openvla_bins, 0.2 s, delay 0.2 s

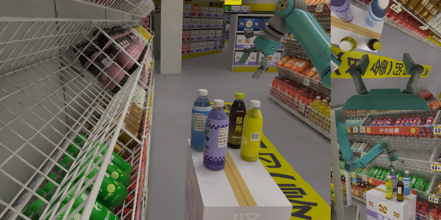R 299 -147 988, -40 74 54, -31 -67 67, 85. Camera 987, 1 -95 -31

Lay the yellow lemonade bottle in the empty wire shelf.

149 143 107 119 140 152 226
